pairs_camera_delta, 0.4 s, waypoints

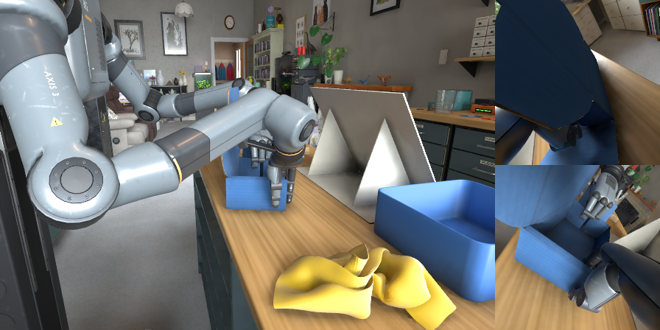R 64 78 707, -4 96 28, 10 -28 95, 3, tips 17 34 122, 24 53 124, 6 54 123, -14 60 123. L 24 8 909, 2 98 19, -20 -18 96, 0, tips 16 -44 106, 25 -58 109, 6 -45 63, -14 -43 56. Base. Camera 1096, -1 -96 -27

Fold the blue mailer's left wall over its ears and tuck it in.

R: position x=+1 y=+3 z=+3 rotation rx=+0.1 ry=-0.1 rz=+0.1 grip=-3 thumb thumb_x=+1 thumb_y=+7 thumb_z=-2 index index_x=+0 index_y=-3 index_z=-1 middle middle_x=+0 middle_y=+0 middle_z=+0 ring ring_x=+0 ring_y=-5 ring_z=-1 | L: position x=+0 y=+2 z=+1 rotation rx=+0.0 ry=-0.1 rz=+0.0 thumb thumb_x=+8 thumb_y=-20 thumb_z=-15 index index_x=-1 index_y=+19 index_z=-14 middle middle_x=+0 middle_y=+0 middle_z=+0 ring ring_x=+0 ring_y=+0 ring_z=+0 | base forward=+0 left=+0 turn_left=+0.0
